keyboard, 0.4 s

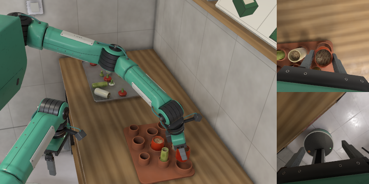R -229 814 751, 0 100 0, -19 0 -98, 110. L 222 904 895, 34 94 0, 1 0 -100, 53. Base. Camera 1854, 3 57 82, 100 -5 0

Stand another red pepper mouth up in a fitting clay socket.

L> d11 f24 s4 x5
